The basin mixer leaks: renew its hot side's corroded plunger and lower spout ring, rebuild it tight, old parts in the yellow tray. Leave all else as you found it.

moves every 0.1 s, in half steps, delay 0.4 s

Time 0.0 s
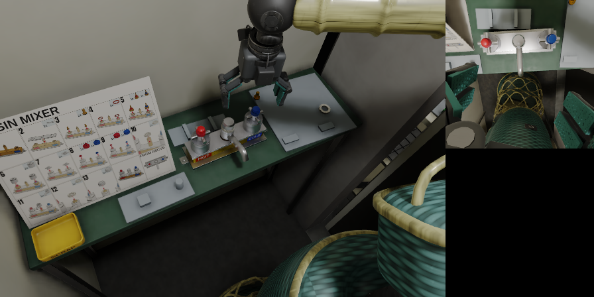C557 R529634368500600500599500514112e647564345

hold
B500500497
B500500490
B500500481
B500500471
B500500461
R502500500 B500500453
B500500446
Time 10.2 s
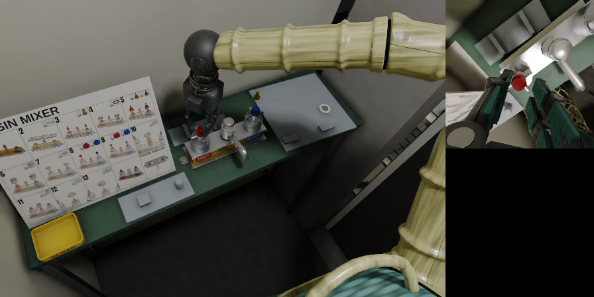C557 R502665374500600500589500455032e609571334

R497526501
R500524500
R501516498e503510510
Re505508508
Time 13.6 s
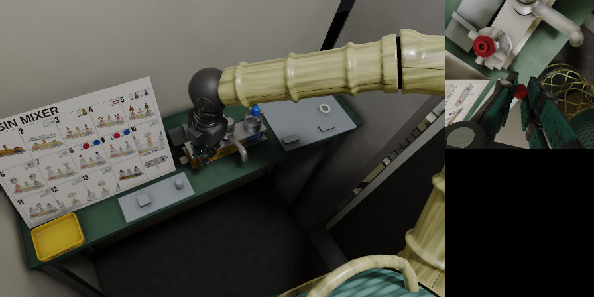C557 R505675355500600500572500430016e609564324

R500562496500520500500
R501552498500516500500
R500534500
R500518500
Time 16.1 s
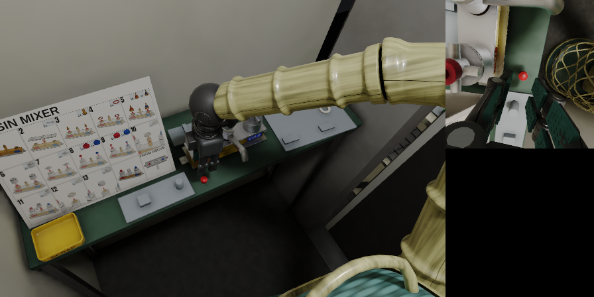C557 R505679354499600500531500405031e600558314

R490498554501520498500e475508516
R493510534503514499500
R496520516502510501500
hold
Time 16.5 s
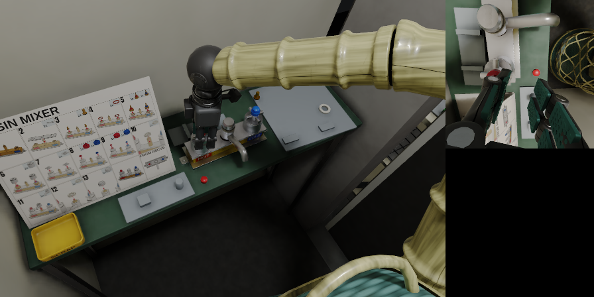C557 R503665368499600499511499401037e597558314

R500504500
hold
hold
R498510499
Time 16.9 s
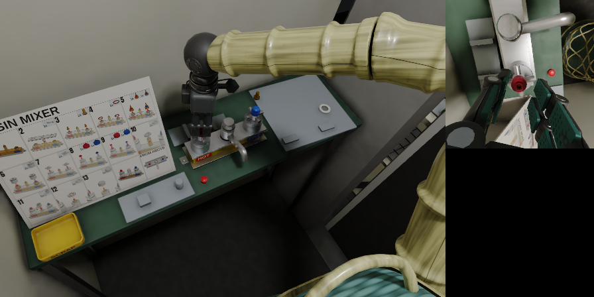C557 R502668374500600500501500400037e593559316

R500522500
R500526500
R500522500
R500512500
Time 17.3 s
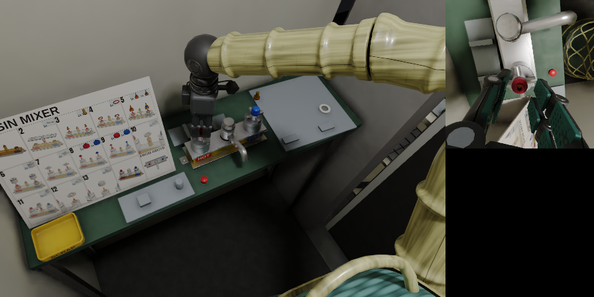C557 R502668374499600500501500400037e593559316

hold
hold
R501498498500500500475
hold
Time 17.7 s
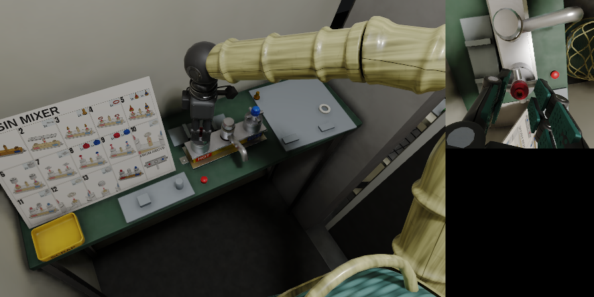C557 R502673374500600500501500400037e591559317

R498500499
hold
hold
hold
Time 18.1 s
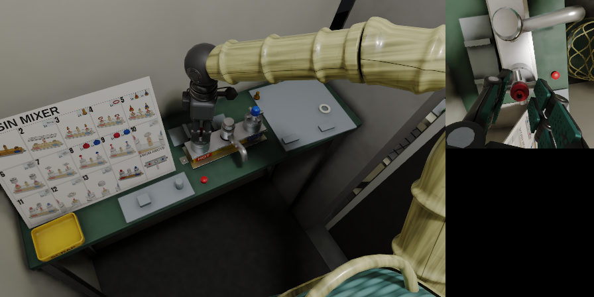C557 R502673374499600500501500400031e591559317

R498500499500544500500e473488475
R498500499500586500500
R498500499500584500500e442480444
R498500499499568497500e433484440
R498500499499558497500e400484415
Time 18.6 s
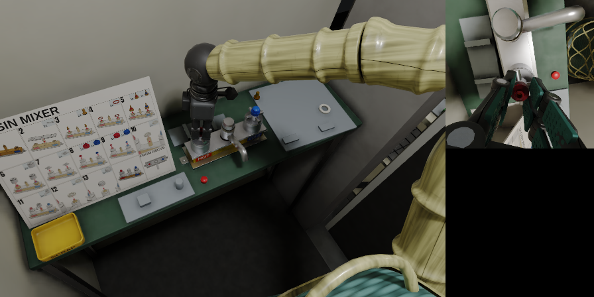C557 R502673374499600500501500400022e591559317

R498500499501544498500e388490406
R498500499503488499500
R500500500503430499500
R500500500500396500500
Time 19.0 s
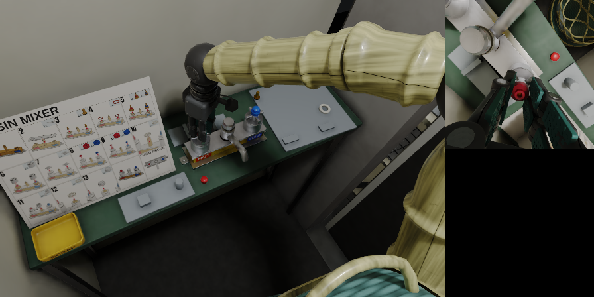C557 R502674374499600500447499415022e579555305

R498500499500388500500e580512571
R498500499500390500500e583520575
R498500499500392500500
R498500499500392500500e576530576
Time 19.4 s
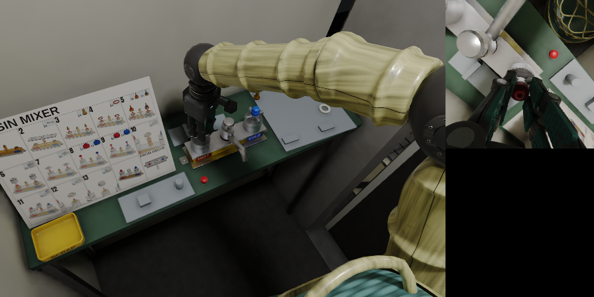C557 R502674374500600500453500412022e570554298

R498500499499394502500
R500500500499392502500e569542576
R498500499500392500500
R498500499500394500500e558550572
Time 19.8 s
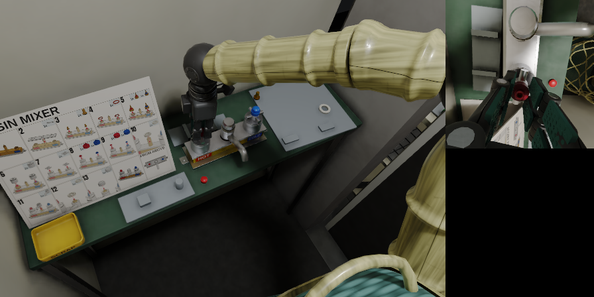C557 R502673374500600500533500406022e587558312

R498500499500394500500
R498502499500392500500e548556565
R498502499500394500500
R498502499500396500500e534556556
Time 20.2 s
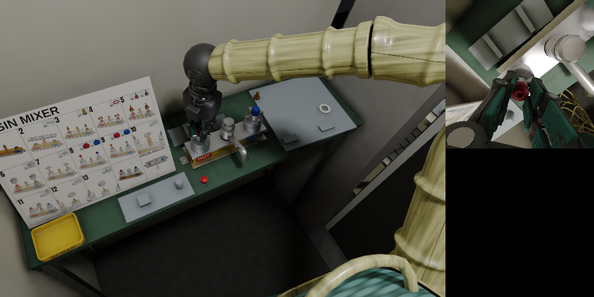C557 R502673374500600501595500469022e604569332

R498502499500394500500
R498502499500392500500e528556551
R498502499500394500500
R498502499500394500500e520554544
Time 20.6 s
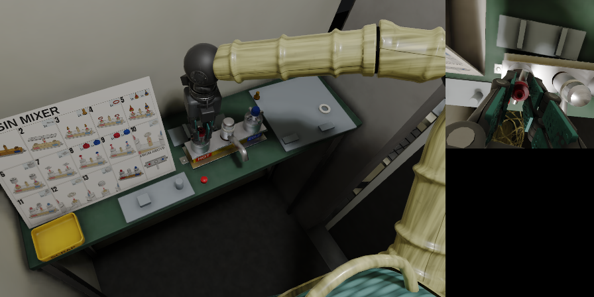C557 R502673374500600501588500548022e613580345

R498502499500394500500
R498502499500394500500e515554538
R498502499500394500500
R498502499500392500500e511550534
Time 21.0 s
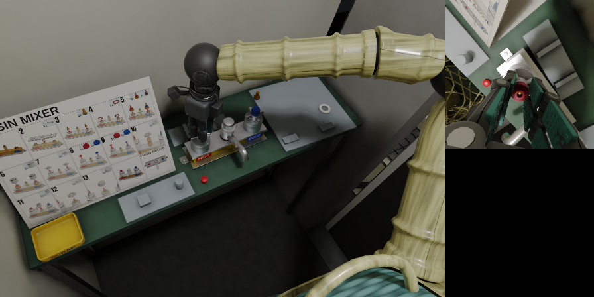C557 R502673374500600500535500594022e617589352

R498502499500394500500
R498502499500394500500e506548530
R498502499502394501500
R498502499502394501500e505546526
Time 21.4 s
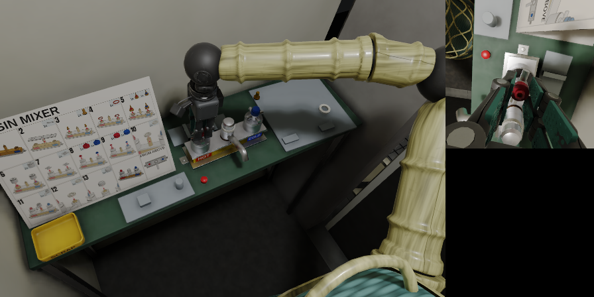C557 R502673374500600500456500590022e620600360

R498502499502394501500
R498502499502394501500e502544522
R498502499502404501500
R498502499500438500500
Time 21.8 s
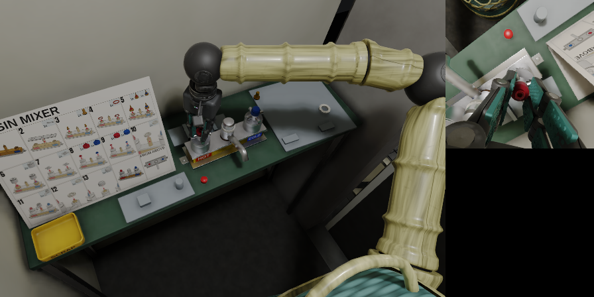C557 R502673374500600500402500520022e622612368

hold
hold
hold
R499500497502504501510
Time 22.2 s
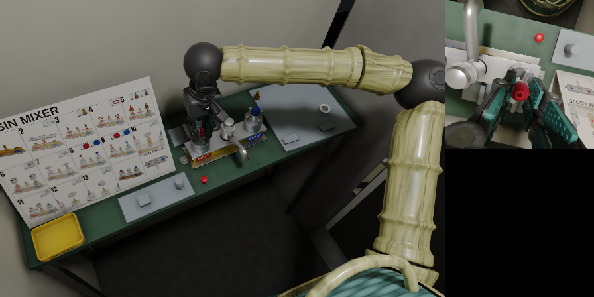C557 R502673374500600500412500453022e622619371

R499498497502514501500
R498496499500550500500e501484492
R500498500500584500500
R500500500500598500500e503466482
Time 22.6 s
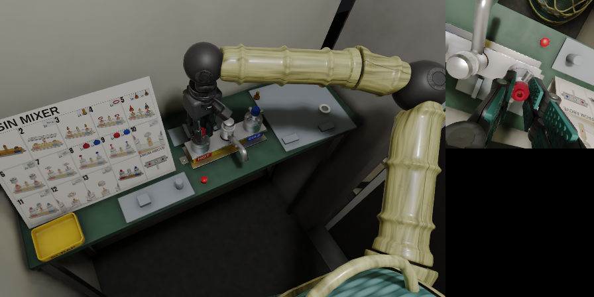C557 R502673374500600500416500446022e622619371

R501498498500602500500
R500498500500602500500e500462478
R500498500500602500500
R500500500500602500500e496460477
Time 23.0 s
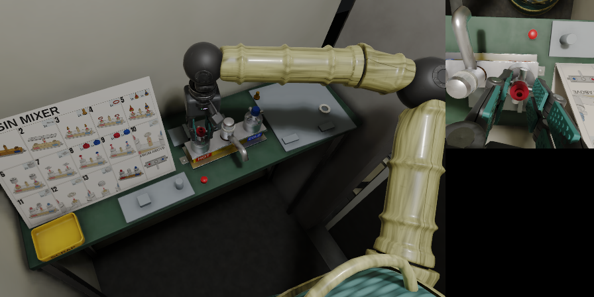C557 R502673374500600500400500497032e622614369

R498500499500602500500
R498500499500602500500e491458473
R498498499500602500500
R500500500500602500500e489456468
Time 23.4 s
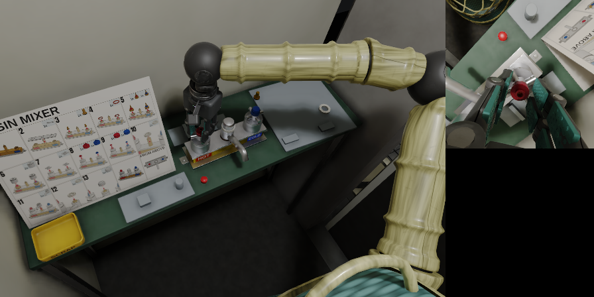C557 R502673374500600500421500561032e621607365

R501500498500602500500
R500500500500600500500e486454465
R500498500500600500500
R500498500500602500500e479450460
